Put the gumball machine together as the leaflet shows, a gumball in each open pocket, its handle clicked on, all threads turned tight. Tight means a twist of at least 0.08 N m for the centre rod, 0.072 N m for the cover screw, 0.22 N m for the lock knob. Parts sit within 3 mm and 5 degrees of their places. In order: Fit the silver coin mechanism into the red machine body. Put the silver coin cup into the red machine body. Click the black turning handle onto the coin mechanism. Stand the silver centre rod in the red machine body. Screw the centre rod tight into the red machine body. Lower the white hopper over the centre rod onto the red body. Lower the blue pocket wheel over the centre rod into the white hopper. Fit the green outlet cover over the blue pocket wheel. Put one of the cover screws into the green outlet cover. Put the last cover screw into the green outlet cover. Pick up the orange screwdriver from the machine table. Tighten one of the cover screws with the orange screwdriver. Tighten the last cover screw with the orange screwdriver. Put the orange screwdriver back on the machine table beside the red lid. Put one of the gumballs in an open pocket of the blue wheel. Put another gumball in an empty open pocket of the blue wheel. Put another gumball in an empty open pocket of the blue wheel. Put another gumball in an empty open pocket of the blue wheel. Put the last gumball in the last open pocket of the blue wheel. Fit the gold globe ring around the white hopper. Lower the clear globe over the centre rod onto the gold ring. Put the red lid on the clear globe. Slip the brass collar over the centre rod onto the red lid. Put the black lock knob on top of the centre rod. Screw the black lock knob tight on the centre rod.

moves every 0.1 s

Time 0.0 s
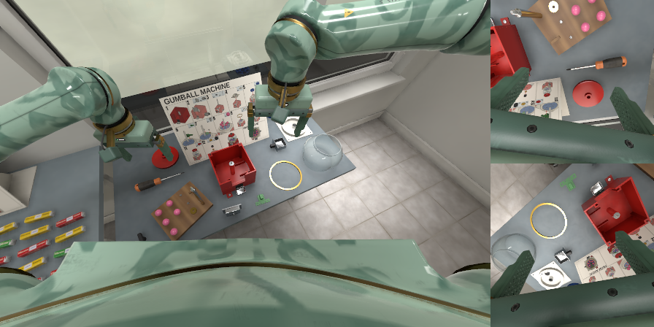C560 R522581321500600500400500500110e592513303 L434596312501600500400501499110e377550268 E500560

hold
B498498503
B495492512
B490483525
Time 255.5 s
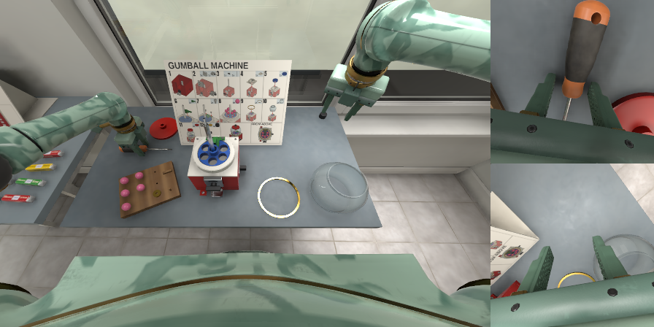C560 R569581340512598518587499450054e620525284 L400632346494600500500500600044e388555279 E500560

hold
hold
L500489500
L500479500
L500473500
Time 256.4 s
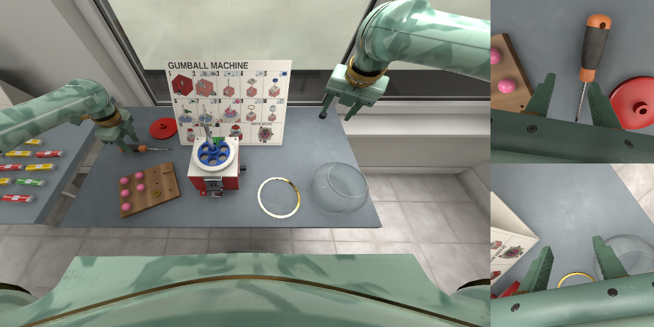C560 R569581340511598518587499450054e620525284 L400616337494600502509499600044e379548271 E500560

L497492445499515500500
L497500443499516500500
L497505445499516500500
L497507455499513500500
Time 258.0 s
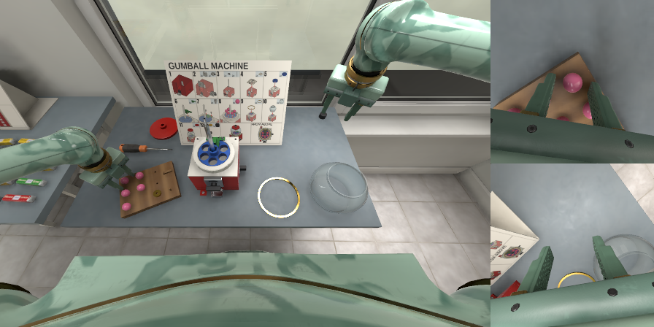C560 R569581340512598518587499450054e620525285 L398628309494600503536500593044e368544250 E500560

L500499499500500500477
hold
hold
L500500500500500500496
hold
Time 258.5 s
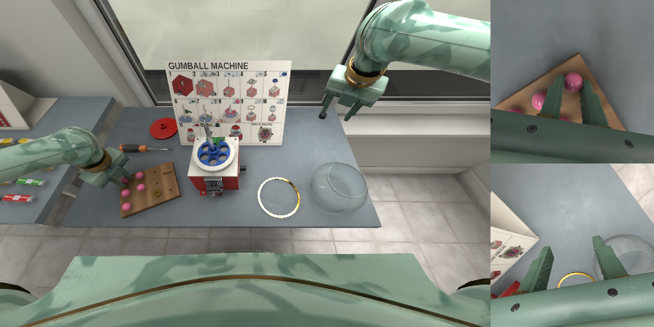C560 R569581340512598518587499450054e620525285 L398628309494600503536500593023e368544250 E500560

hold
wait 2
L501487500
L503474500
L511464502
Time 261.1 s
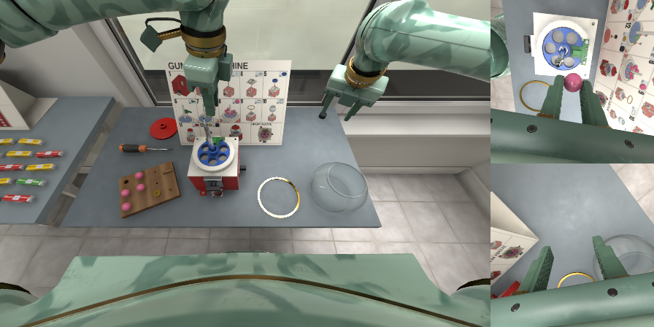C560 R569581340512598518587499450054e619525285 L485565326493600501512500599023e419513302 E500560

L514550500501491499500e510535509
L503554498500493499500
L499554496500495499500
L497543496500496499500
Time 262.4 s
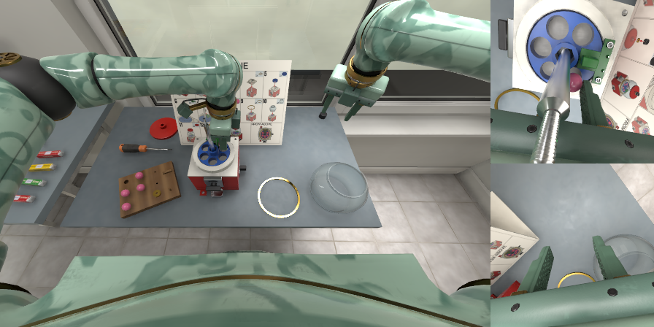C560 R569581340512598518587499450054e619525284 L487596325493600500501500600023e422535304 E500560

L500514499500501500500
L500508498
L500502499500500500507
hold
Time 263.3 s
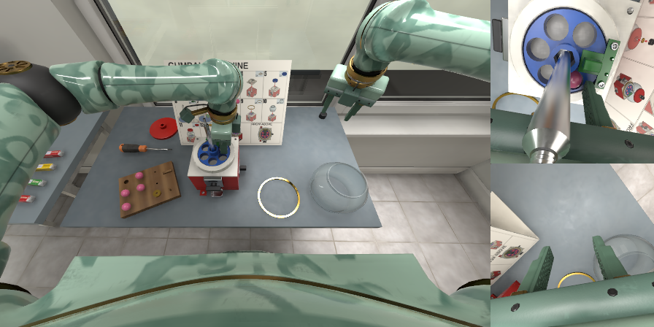C560 R569581340512598518587499450054e619525284 L487599325493600500502500600030e422538304 E500560

L500478500500500500514
L497465499500496500500
L493458497500490501500
L488451495500484501500
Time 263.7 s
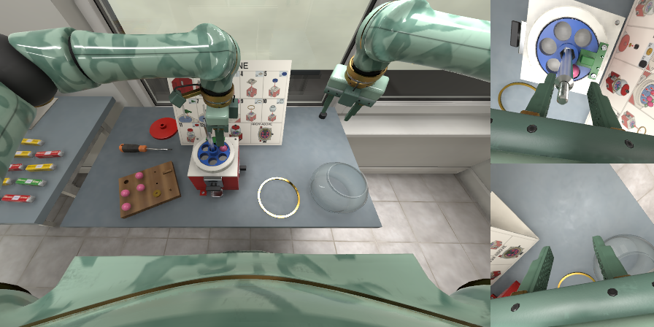C560 R569581340512598518587499450054e619525284 L485584325493600499493500600044e421528304 E500560

L484447494500480500500
L479446493500478500500e481459487
L474448493500477500500
L468451492499474501500
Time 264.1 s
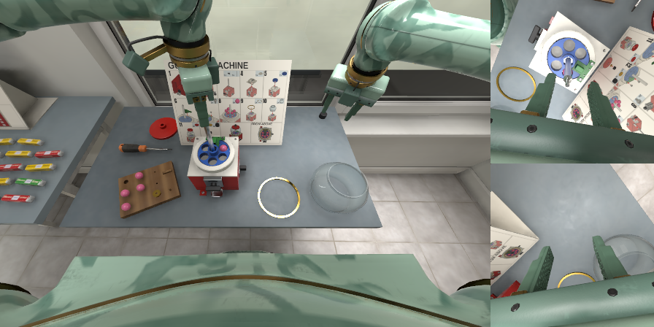C560 R569581339511598518587499450054e620525284 L476562322494600498462500593044e413511299 E500560

L463456491499472501500
L457463489499468501500
L452472486500464500500
L449485484500462500500
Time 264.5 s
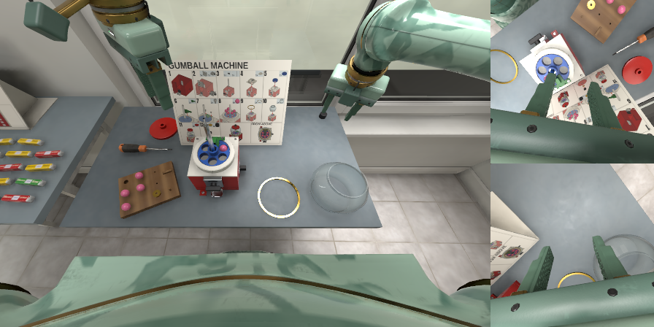C560 R569581340511598518587499450054e620525284 L459549317496600496424500566044e399498286 E500560

L450497482500461501500
L450508482499459501500
L451516482499459501500
L452524482499461501500
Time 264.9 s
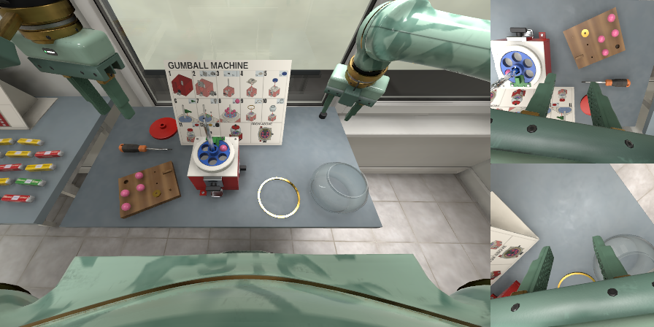C560 R569581340511598518587499450054e620525284 L438553310499600494401500514044e384500270 E500560

L454531483500462501500
L459537486500465501500
L463543487500469501500
L467546489500473501500
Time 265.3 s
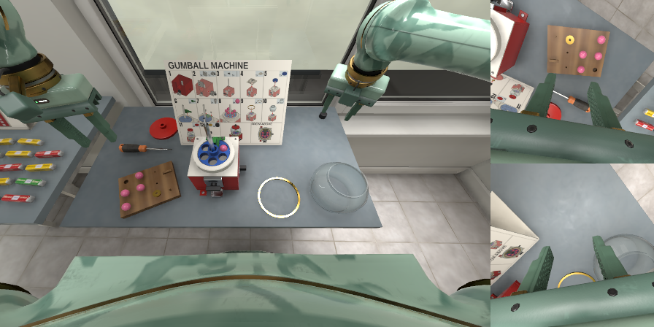C560 R569581340511598518587499450054e620525284 L422569305502600494406500467044e372511257 E500560

L471549489500475500500
L474551490500478500500
L477551492500481500500
L478553493500482501500
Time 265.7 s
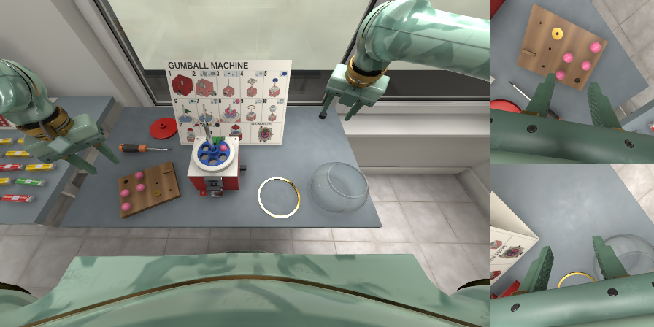C560 R569581340511598518587499450054e620525284 L412588302504600494418500442044e367524247 E500560

L480553493501483501500
L480554492501484501500
L482550494501485500500e499515492
L485541495501488500500e500512496
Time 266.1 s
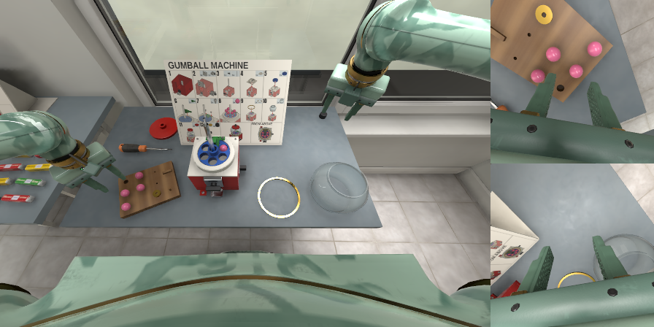C560 R569580339511598518587499450054e620525284 L403612299505600495436499423044e366530244 E500560

L490529496501491500500e500507498
L495515498e501503501
hold
hold
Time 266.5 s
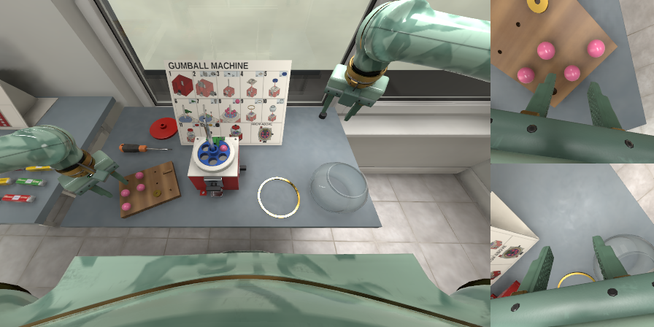C560 R569581340512598518587499450054e620525284 L401619298505600496441500420044e366533244 E500560

L500499500
L500501500
L500509500
L500518500500499500500
L500520500
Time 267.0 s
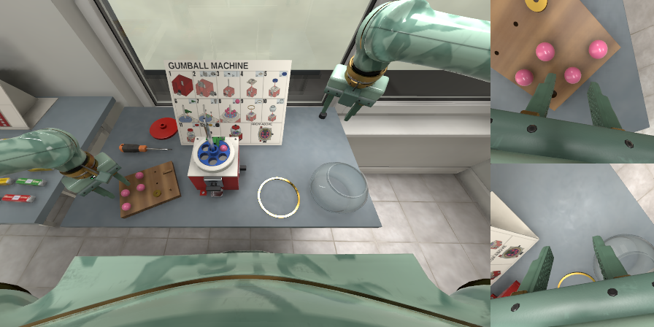C560 R569581340512598518587499450054e620525285 L401621299505600496441500420044e366533245 E500560

L500518500
L500510499
L500504499
hold
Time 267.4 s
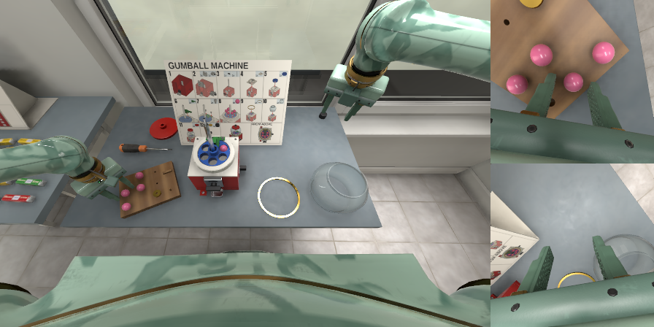C560 R569581340512598518587499450054e620525284 L401627299505600496441500419044e367534248 E500560

hold
L500499500500500500477
hold
hold
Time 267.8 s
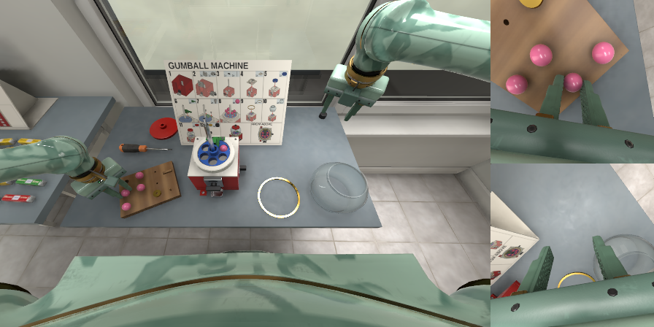C560 R569581340512598518587499450054e620525285 L401627299505600496441500419023e367534248 E500560

hold
hold
hold
L500489500
L502477500
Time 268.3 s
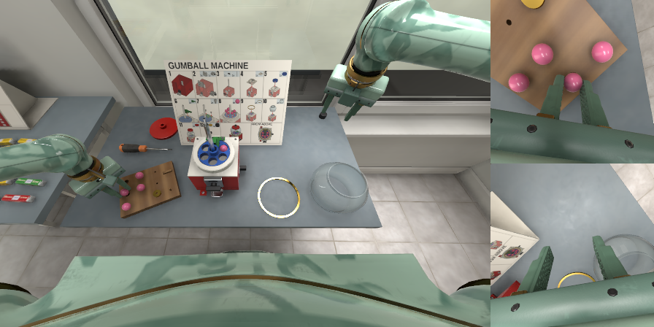C560 R569581340512598518587499450054e620525284 L401624299505600496441500419023e367534247 E500560

L511468504500499500500
L522466509500497500500
L534468514500495500500
L542472517500494500500
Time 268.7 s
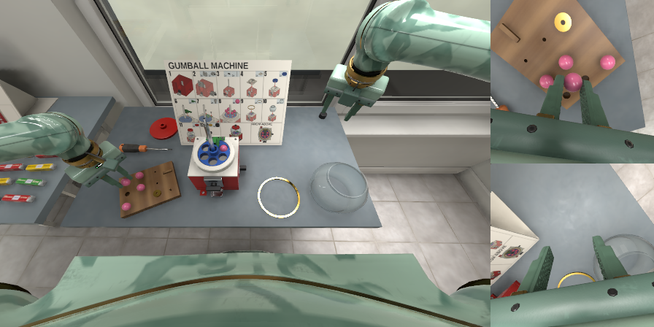C560 R569581340512598518587499450054e620525285 L411611303506600497445500416023e367532249 E500560

L546476518500494500500
L546477518500494500500
L546479518500493500500
L547480519500493500500
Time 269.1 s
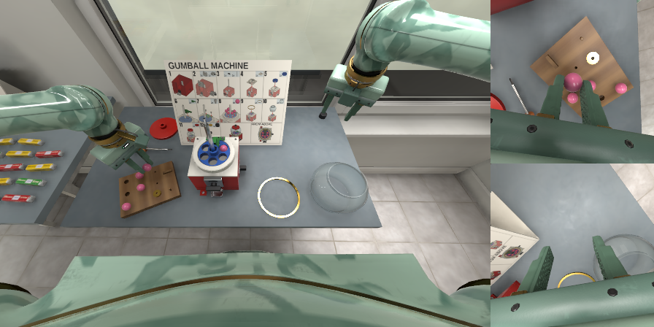C560 R569581340512598518587499450054e620525285 L431602310506600497454500411023e373527265 E500560

L548481519500493500500
L548482518500493499500
L548484518501493499500
L548487519501493500500
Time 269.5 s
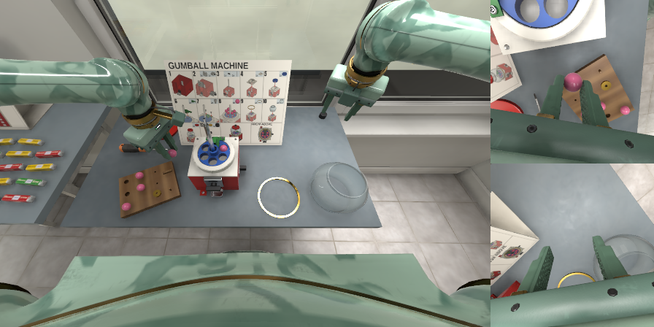C560 R569581340512598518587499450054e620525285 L451595318506600498463500407023e386521282 E500560

L549490519501492500500
L548493518500492499500
L538496515500493499500
L527497510501495499500
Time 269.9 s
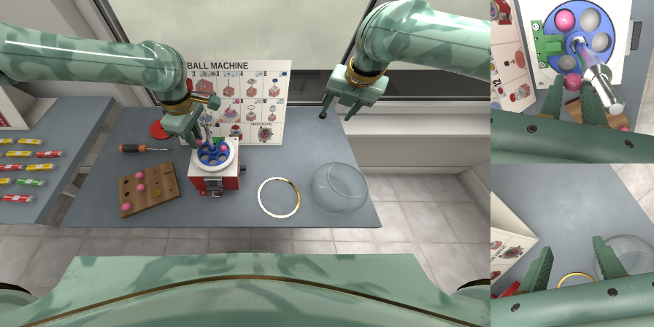C560 R569581340512598518587499450054e619525284 L469593325506600498473499404023e402518295 E500560

L514498505
hold
L500500500500500500500
hold
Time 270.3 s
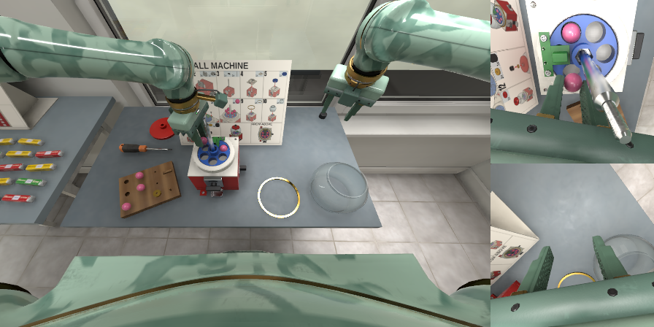C560 R569581340512598518587499450054e620525284 L471592326507600498474500403023e405518297 E500560

hold
L499508500501501499500
L499515500501502498500
L499518500
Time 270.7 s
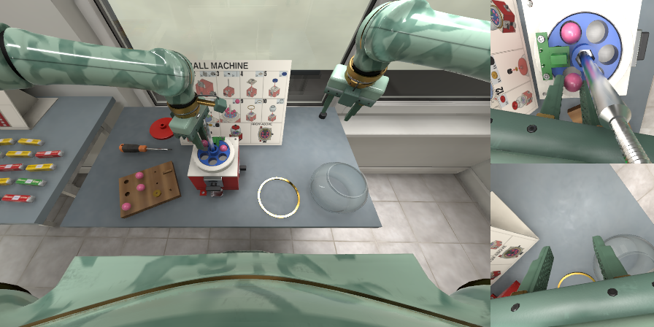C560 R569581340512598518587499450054e620525284 L471596326508600499472501404023e404520297 E500560

L500514500
L500508499
L500502499500500500507
hold
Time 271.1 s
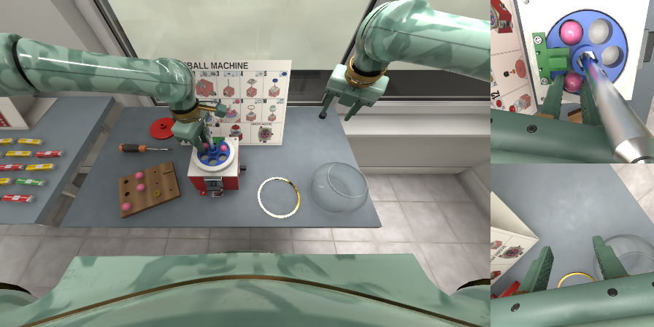C560 R569581340512598518587499450054e619525284 L471600326508600499473501404023e404523297 E500560

hold
hold
hold
hold
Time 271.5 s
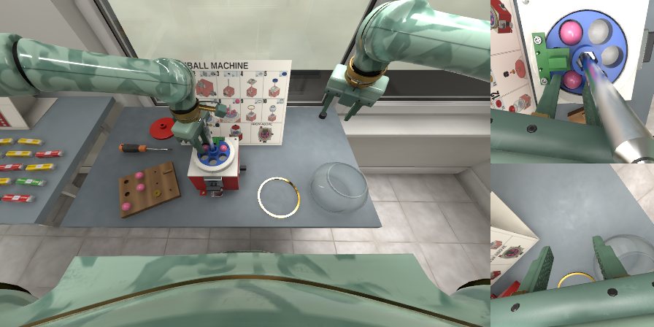C560 R569581340512598518587499450054e620525284 L471600326508600499473501404030e404523297 E500560

L500490500
L498480499500501500514
L491476495500504500500
L482480489500508500500
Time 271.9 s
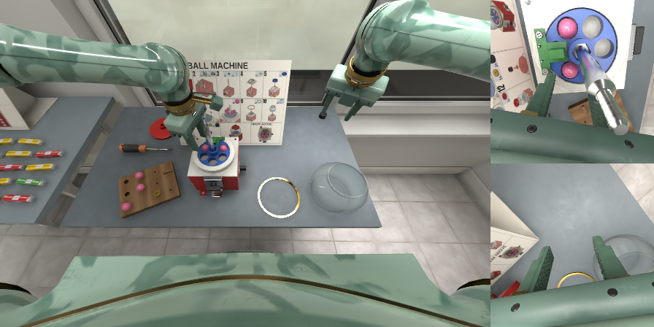C560 R569581340511598518587499450054e619525284 L469592325508600499469501405044e402519295 E500560

L469492482500515501500
L458503475500520501500
L453511472499522500500
L453516471499523500500
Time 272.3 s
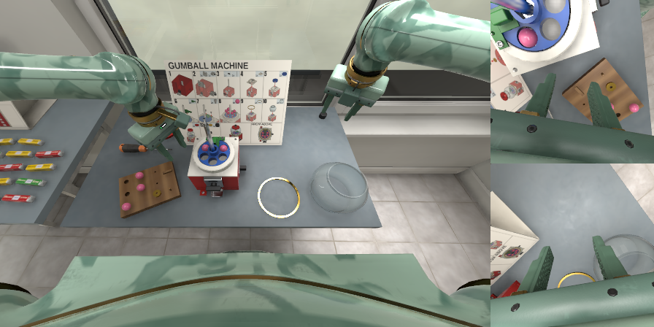C560 R569581340511598518587499450054e620525284 L454593316507600497447502415044e388521284 E500560

L454519471499523501500
L455521471499523501500
L455523472499524501500
L456524472500523500500
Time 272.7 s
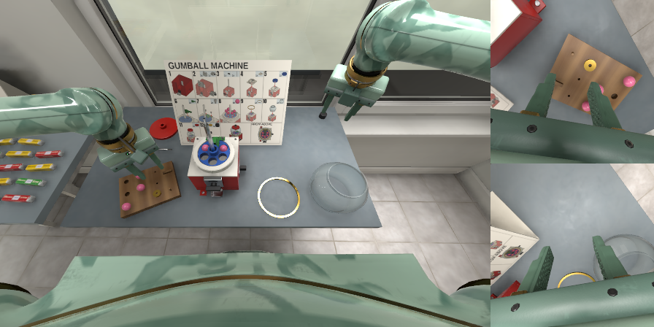C560 R569581340511598518587499450054e620525284 L433603304505600495419501441044e375528268 E500560

L457524472500523500500
L457524473500523501500
L457524473500523501500
L459523474500521501500
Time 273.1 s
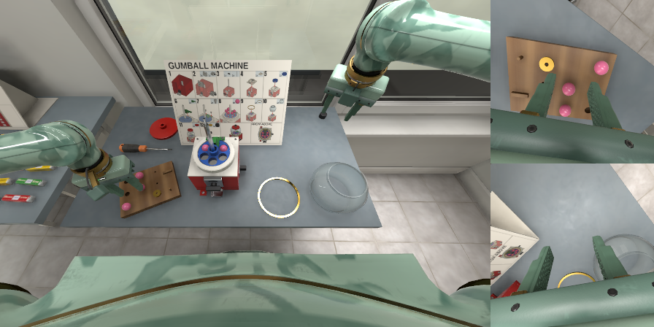C560 R569581340511598518587499450054e620525284 L415614293503600494405501470044e367533249 E500560

L467519479500518501500
L477514485499513501500
L488507492
L496502497500502500500
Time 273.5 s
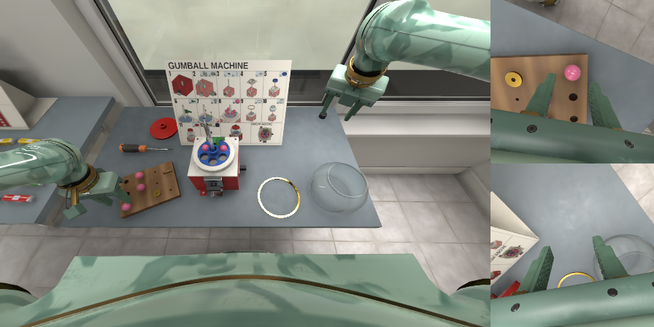C560 R569581340511598518587499450054e620525284 L406619287501600493401500484044e365534239 E500560

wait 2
L500500500
hold
L500505500
L500513500
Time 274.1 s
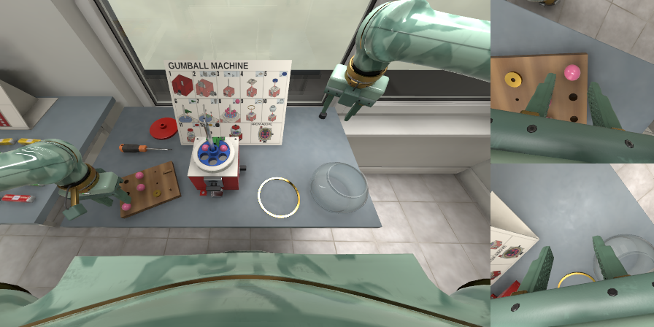C560 R569581340512598518587499450054e620525285 L406619288501600494401500485044e365534239 E500560

L500519499
L500520500
L500515499
hold
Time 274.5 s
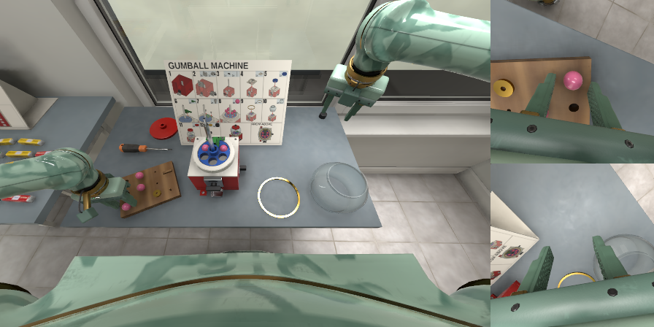C560 R569581340512598518587499450054e620525284 L406627288501600493401500485044e366536243 E500560

hold
L501499500
L500500500500500500477
L500500500
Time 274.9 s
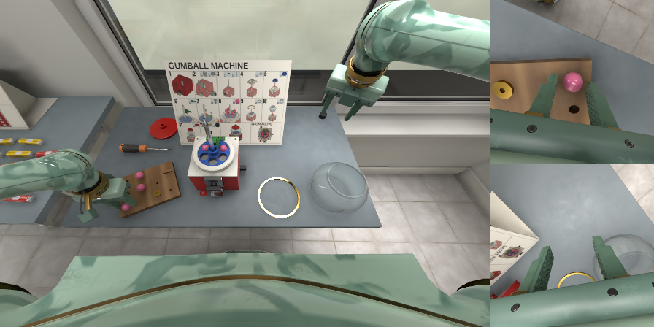C560 R569581340512598518587499450054e620525284 L407627287501600493401500485024e366536243 E500560

hold
hold
L500500500500500500497
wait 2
L501488500
L503475500500501500500
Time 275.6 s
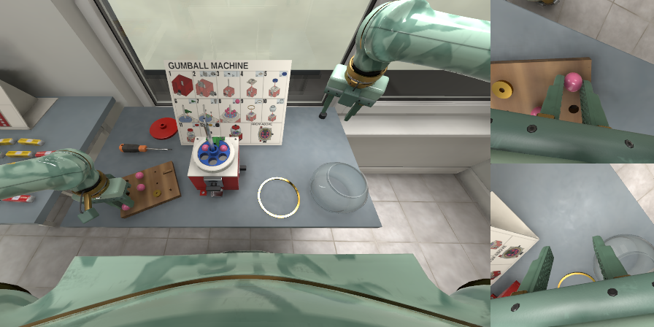C560 R569581340512598518587499450054e620525285 L407627287501600493401500485023e366536243 E500560

L514466503500508500500
L526464506500515500500
L537465508500522501500
L544466509500527501500e510491541
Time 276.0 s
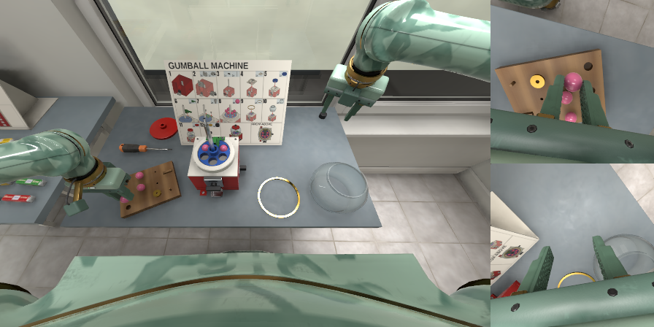C560 R569581340512598518587499450054e620525285 L416612290500600494400500504023e366534246 E500560

L546469510499529500500e514488548
L547471511499529500500e519488551
L548472511499531500500e524488552
L548472511500532500500e528485550
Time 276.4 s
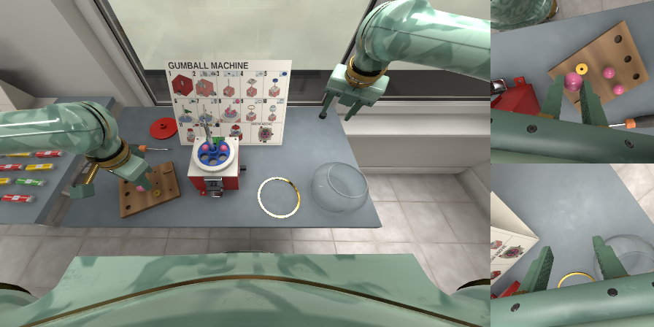C560 R569581340512598518587499450054e620525284 L436599294496600494411499545023e374529267 E500560

L548473511500532499500e533483547
L549474511499533499500
L550475511499534500500
L549477511500535500500
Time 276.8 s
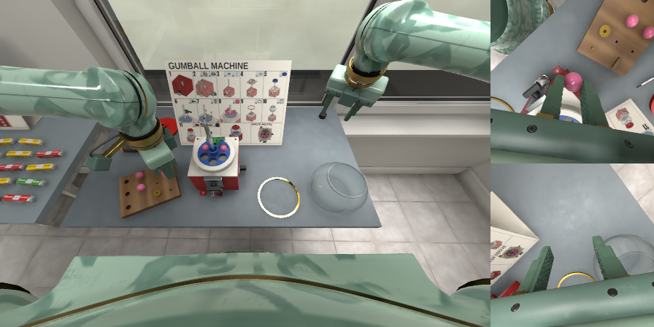C560 R569581340512598518587499450054e619525285 L456589299493600496442499581023e390522286 E500560

L549481512500536499500
L547485514500538499500
L542493517500539499500
L536503519500538499500
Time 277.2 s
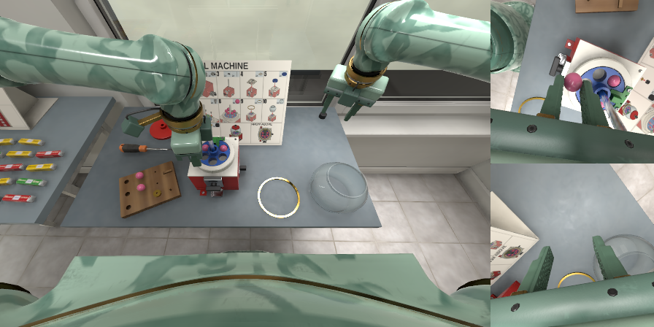C560 R569581340512598518587499450054e619525285 L473582303492600499485500599023e408520298 E500560

L530515524500538500500
L523523526500536500500e522536511
L516524524500530499500
L509521519501521499500
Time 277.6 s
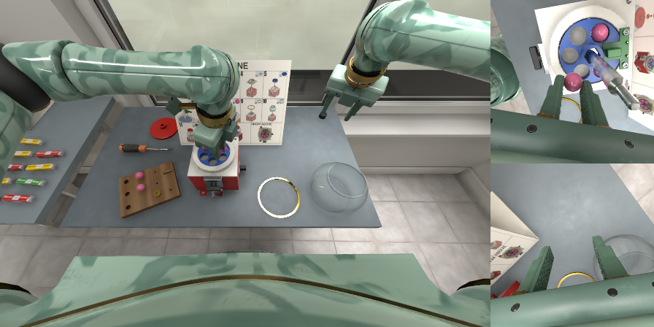C560 R569581340512598518587499450054e619525284 L486590314493600502541501591023e418532303 E500560

L503512511501511500500
L500505504
hold
L499500500501499499500
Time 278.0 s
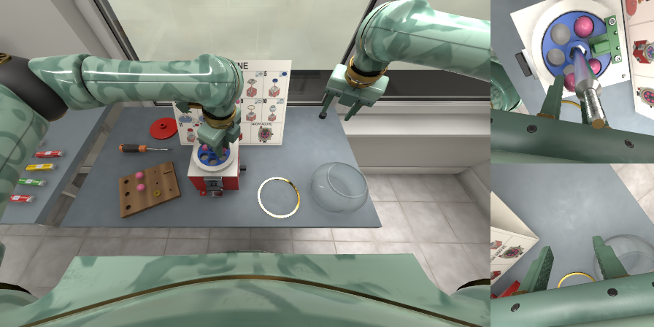C560 R569581340512598518587499450054e619525284 L487593317493600503550501586023e419535304 E500560

hold
hold
L500508498500501500500
L500515497499502499500
